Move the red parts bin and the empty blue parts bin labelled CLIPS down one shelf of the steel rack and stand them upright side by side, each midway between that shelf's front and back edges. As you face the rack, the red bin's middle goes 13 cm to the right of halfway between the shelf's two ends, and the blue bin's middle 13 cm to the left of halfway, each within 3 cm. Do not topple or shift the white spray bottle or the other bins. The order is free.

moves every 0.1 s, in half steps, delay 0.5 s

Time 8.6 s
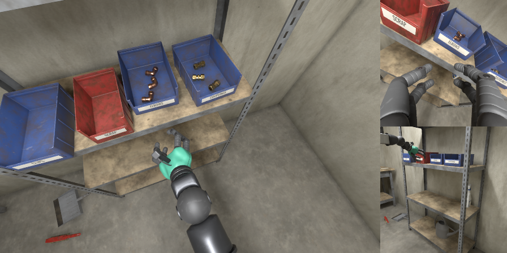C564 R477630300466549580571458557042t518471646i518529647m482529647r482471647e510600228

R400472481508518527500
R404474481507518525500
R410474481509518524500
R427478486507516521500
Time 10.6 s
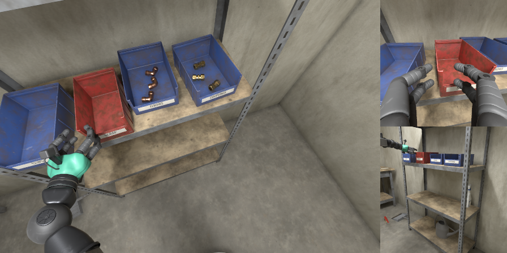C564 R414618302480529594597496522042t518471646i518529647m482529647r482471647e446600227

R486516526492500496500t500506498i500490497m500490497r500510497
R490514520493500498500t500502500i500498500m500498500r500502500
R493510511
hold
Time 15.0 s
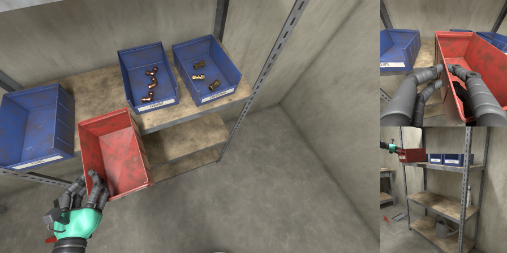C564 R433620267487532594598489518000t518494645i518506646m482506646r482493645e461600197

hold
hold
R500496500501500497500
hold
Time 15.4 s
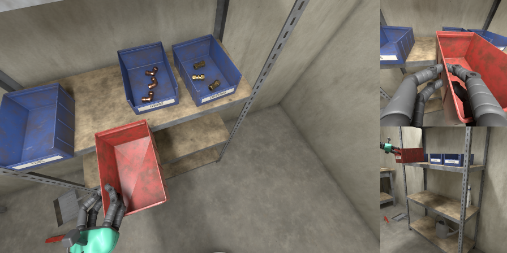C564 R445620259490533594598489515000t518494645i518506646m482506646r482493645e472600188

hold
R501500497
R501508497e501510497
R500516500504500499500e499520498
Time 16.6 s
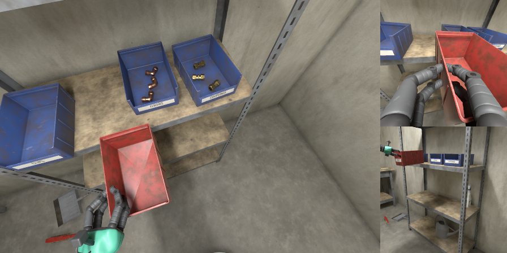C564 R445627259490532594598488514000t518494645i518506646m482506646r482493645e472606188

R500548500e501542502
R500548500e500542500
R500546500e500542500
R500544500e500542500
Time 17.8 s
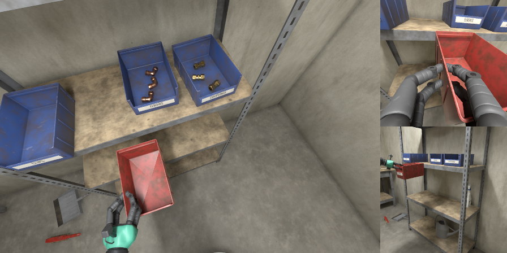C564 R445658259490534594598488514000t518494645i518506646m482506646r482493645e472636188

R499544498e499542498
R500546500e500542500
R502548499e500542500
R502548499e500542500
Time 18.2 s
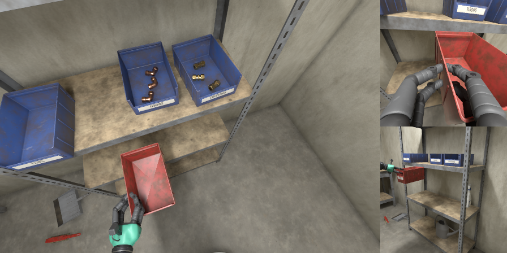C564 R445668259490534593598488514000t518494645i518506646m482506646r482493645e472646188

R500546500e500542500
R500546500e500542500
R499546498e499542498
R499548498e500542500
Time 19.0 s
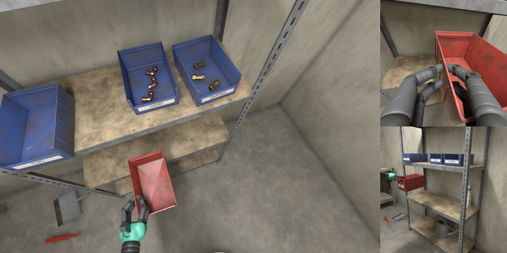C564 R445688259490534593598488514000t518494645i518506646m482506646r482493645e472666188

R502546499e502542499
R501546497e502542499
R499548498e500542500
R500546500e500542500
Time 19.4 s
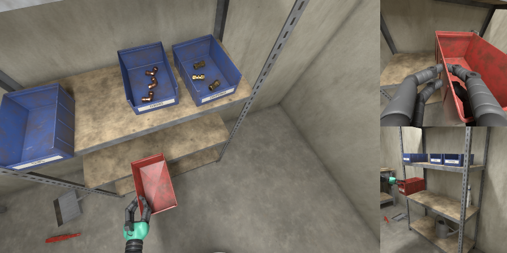C564 R445698259490534593598488514000t518494645i518506646m482506646r482493646e472676188

R500542500e500542500
R500536500e501542497
R500530500e501538497
R500522500e501528497
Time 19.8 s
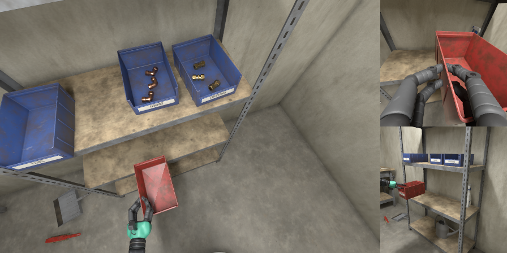C564 R445708259490534593598488514000t518494645i518506646m482506646r482493646e472686188

R499514498e500514500
R501506497
R502500499
hold
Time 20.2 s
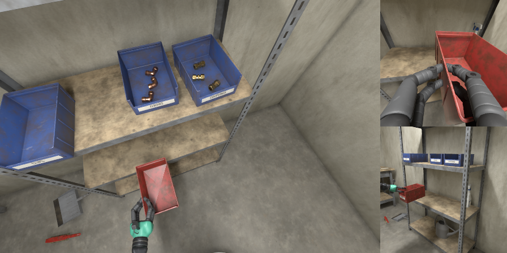C564 R445717259490533594598488514000t518494645i518506646m482506646r482493646e472696188

hold
hold
R500502500
R500514500e500514500
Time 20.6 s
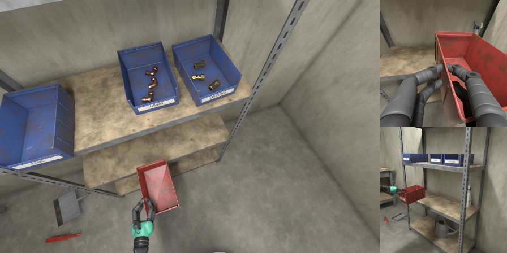C564 R445720259490532594598488514000t518494645i518506646m482506646r482493646e472700187

R500528500e500530500
R500542500e500540500
R500552500e500544500
R499554498e500544500
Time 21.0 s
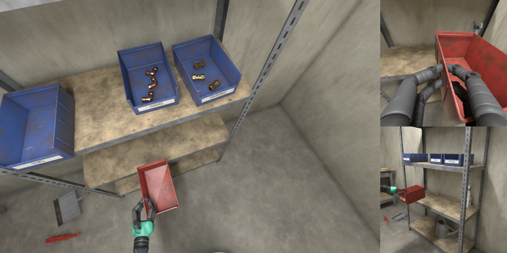C564 R445720259490532594598488514000t518494645i518506646m482506646r482493646e472700188

R499552498e500544500
R500546500e500542500
R500544500e502542499
R500546500e502542499
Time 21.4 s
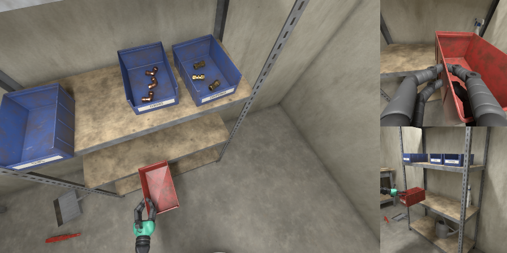C564 R445728259490533594598488514000t518494645i518506646m482506646r482493646e472706188

R502540499e501542497
R502528499e501538497
Re501518497
hold
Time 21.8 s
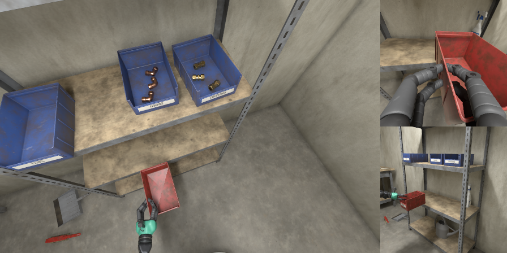C564 R445739259490534594598488514000t518494645i518506646m482506646r482493646e472716188

hold
hold
hold
R501496521
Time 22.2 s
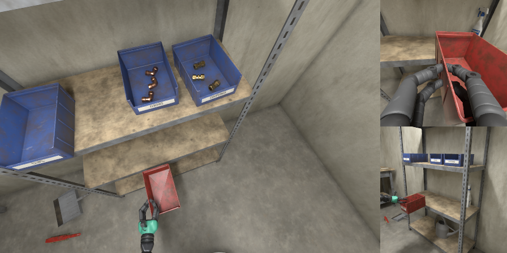C564 R445747259490532594598488514000t518494645i518506646m482506646r482493646e472726188

R504492545504500501500
R505490566i500463471r500533479
R506490581505500502500
R507490595505498502500
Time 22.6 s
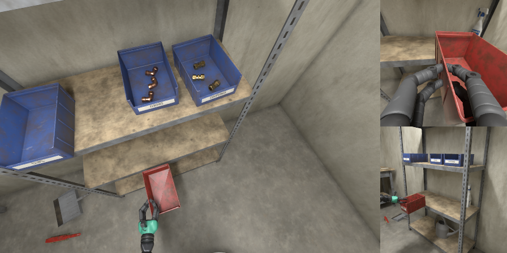C564 R445746259490532594598488514000t518494645i518506646m482506646r482493646e472726188

R508488599506498500500
R509490601
R509492601504500501500
R507494604
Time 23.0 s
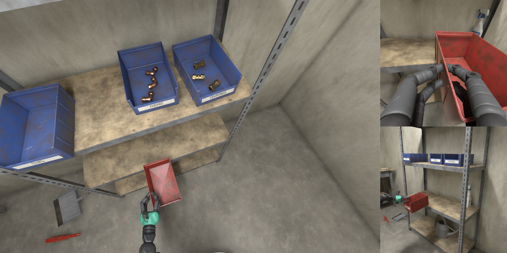C564 R446745270490531595598489514000t518494645i518506646m482506646r482493646e472726195

R507494602
R509494601
R509494601
R507496602
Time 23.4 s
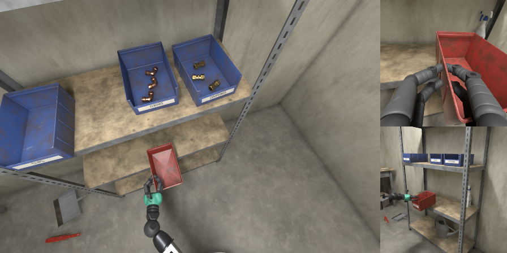C564 R448744293489529595598490514000t518494645i518506646m482506646r482493646e473726214

R507496602
R508496599501498497500
R508498595
R508500587499500498500
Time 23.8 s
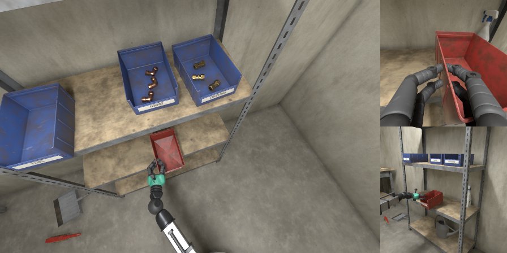C564 R450744316489528595599491514000t518494645i518506646m482506646r482493646e473726235

R507504578499500498500
R505508568497500497500
R505514556494500496500
R503518539492500494500
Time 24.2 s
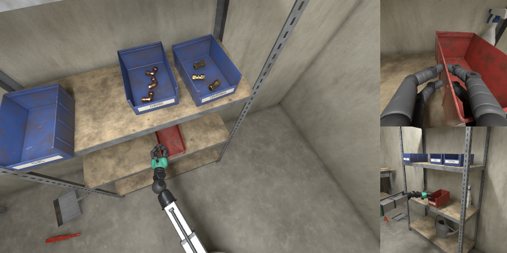C564 R452744338488528595598490515000t518494645i518506646m482506646r482493646e473726257

R502520525490500495500i500462470m500466477
R500516513492500496500
R501510504494500496500
R500504500
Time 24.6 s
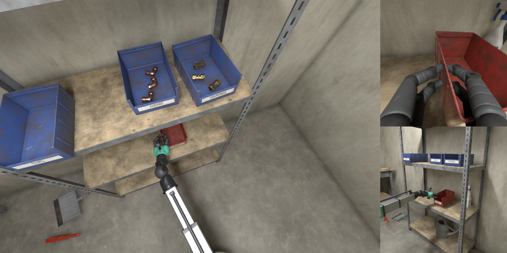C564 R453746355488532594598489516000t518494645i518506646m482506646r482493646e473726274

hold
R499500498
hold
R500500500502500499500
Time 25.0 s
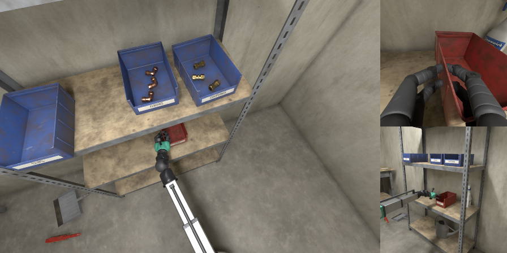C564 R454751360489539591598488517000t518494645i518506646m482506646r482493646e473726282

hold
hold
hold
R500500500500500500500t500519489i500466475m500470481r500529483
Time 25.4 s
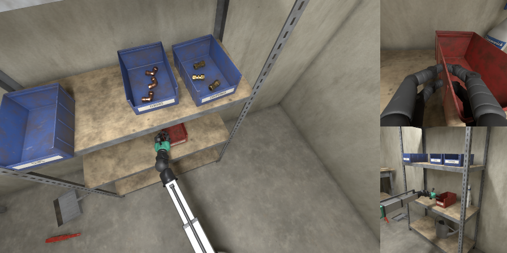C564 R454751360489540591598487517000t519494645i518506646m482506646r482493646e473726283

Rt500508496i500484492m500486494r500513494
Rt500499500i500501500m500501500r500500501
Rt500498500i500502500m500502500r500498500
R498500501t500497500i500502500m500503500r500497500
R498500501t500496500i500502499m500503499r500496499
Rt500490501i500511500m500511500r500489500
Ri500513499
Rt500493501i500509500r500492501
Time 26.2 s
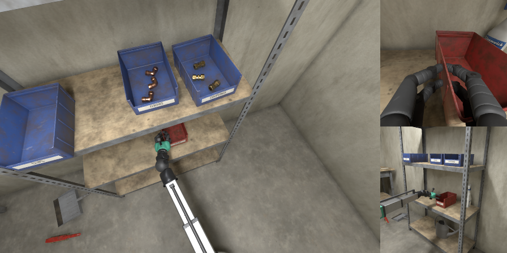C564 R454751360489540591598487517000t519493645i518507646m482507646r482493646e473726283

hold
Rt500496500i500502500m500504500r500497500
R504494494503498503500t500490500i500508500m500509500r500491500
R510484488507496508500
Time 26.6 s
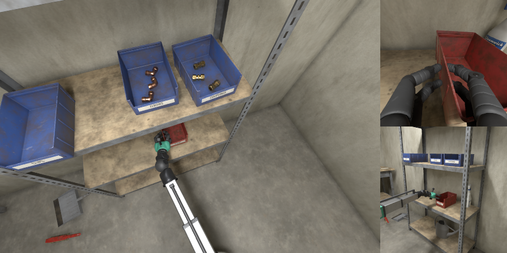C564 R454751360489540591598487517008t519488645i518512646m482512646r482488646e473726283

R518474474511496513500
R524468462514494514500
R530468441515494512500
R533470420513498508500
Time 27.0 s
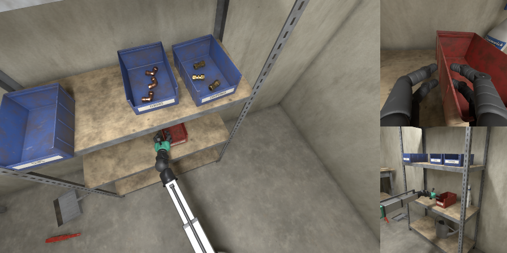C564 R454751360489540591598487517024t519481646i518521646m482520646r482480646e473726283

R518478407510498505500
R493488405505496502500
R468496410503496501500
R446498415501494502500
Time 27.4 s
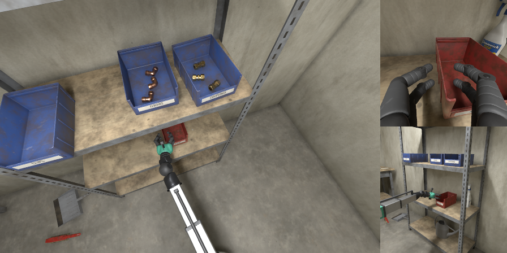C564 R457746355483532593598494520040t519472646i518528646m482528647r482472646e480726276

R434500422499494503500
R429502426499494503500
R425502427498492501500
R424502430498492501500
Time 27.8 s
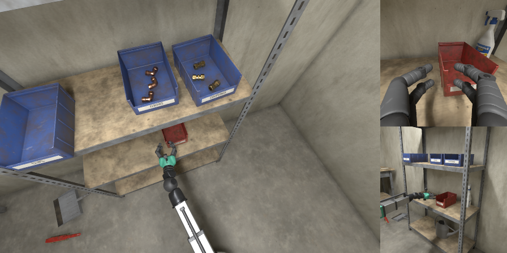C564 R460741335479524595598497522041t519471646i518529646m482528647r482472646e486726256

R424502430499492503500
R422502430499492503500
R423502432498492501500
R423502432498492501500
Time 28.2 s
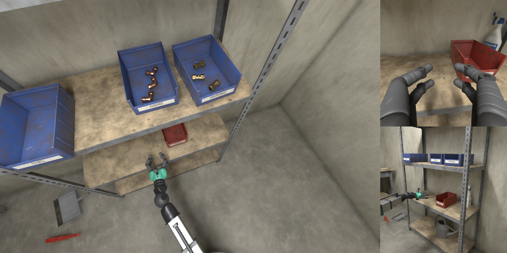C564 R446741318475523594597498526041t519471646i518529646m482528647r482472646e477726240

R424502431499492503500
R422502430497492503500
R425502433497492503500
R431502438497492503500
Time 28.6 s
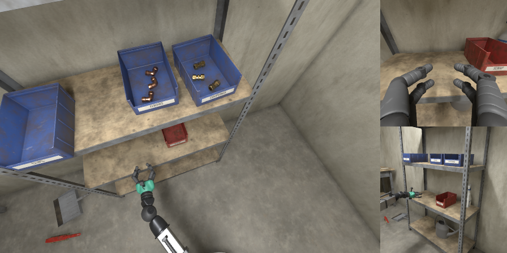C564 R429741302470524592595500531041t519471646i518529646m482528647r482472646e465726227

R445502447
R458502460498496501500
R477502476
R493500492
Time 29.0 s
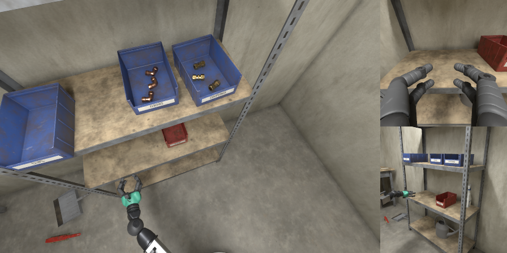C564 R412742286464525590593501537041t519471646i518529646m482528647r482472646e453726216

hold
R501500502
hold
R500498500
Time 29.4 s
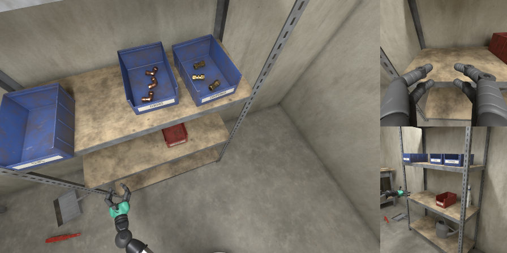C564 R399742275460525588592503540041t519471646i518529646m482528647r482472646e444726207

R500492500e503492501
R500484500e501484502
R500478500e501478502
R500472500e500472500
R500466500e500466500
R500460500e502462499
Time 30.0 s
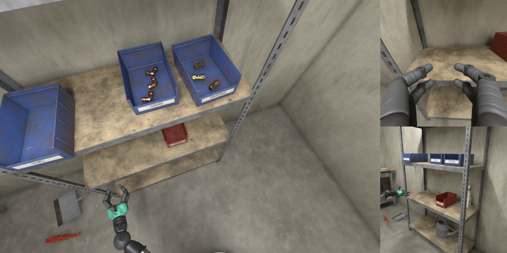C564 R398742274460525588591504541041t519471646i518529646m482528647r482472646e443726206

R500456500e502458499
R500448500e502456499
R500444500e502456499
R500448500e502458499
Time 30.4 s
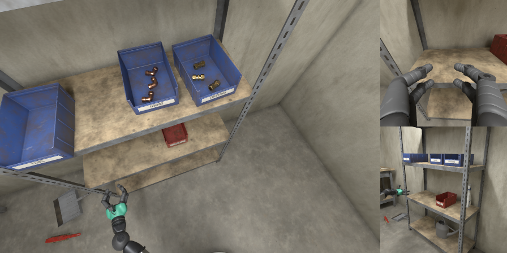C564 R398737274460526588591503541041t519471646i518529646m482528647r482472646e443722206

R500450500e502458499
R500450500e502458499
R500452500e502458499
R500450500e502458499
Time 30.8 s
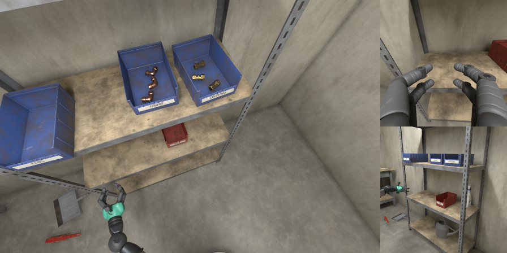C564 R398728274460525588591503541041t519471646i518529646m482528647r482472646e444712206

R500450500e502458499
R500452500e502458499
R500452500e502458499
R500450500e502458499
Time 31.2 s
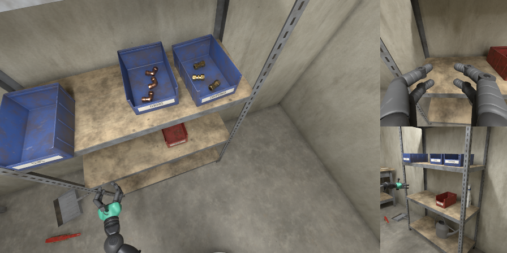C564 R398717274460524588591504541041t519471646i518529646m482528647r482472646e444702206

R500450500e502458499
R500454500e500458500
R500452500e502458499
R500450500e502458499
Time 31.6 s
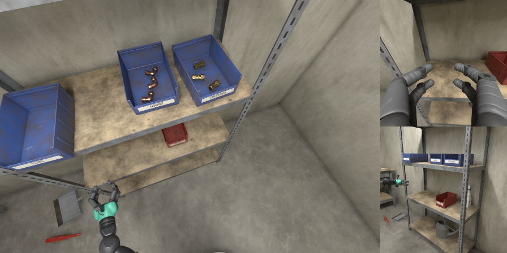C564 R398707274460524588591504541041t519471646i518529646m482528647r482472646e444692206

R500450500e502458499
R500450500e502458499
R500452500e501458502
R500454500e501458502
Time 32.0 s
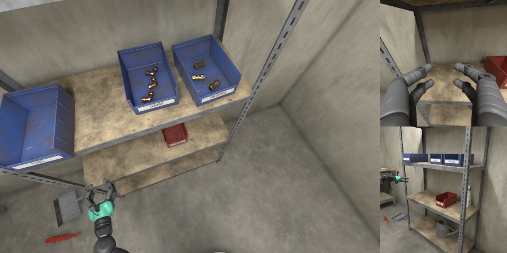C564 R398697274460524588591503541041t519471646i518529646m482528647r482472646e444682206

R500452500e500458500
R500452500e502458499
R500452500e502458499
R500450500e502458499
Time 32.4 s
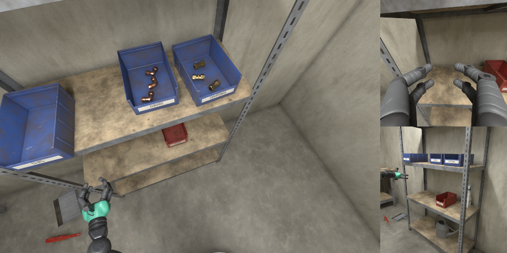C564 R398687274460524588591504541041t519471646i518529646m482528647r482472646e444672206

R500450500e502458499
R500450500e502458499
R500450500e502458499
R500452500e502458499
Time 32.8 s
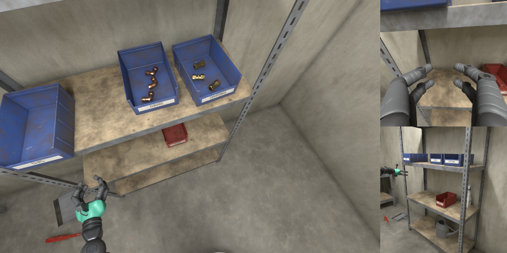C564 R398677274460524588591503541041t519471646i518529646m482528647r482472646e444662206

R500454500e501458502
R500452500e501458502
R500450500e502458499
R500450500e502458499
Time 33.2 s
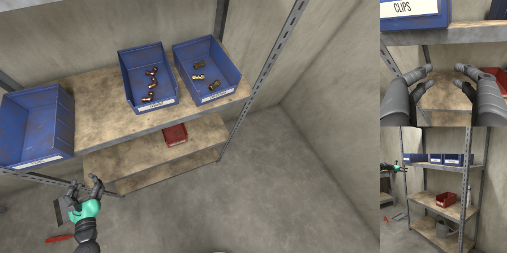C564 R398667274460524588591504541041t519471646i518529646m482528647r482472646e444652206

R500452500e500458500
R500456500e501456502
R500464500e501458502
R500472500e501466502
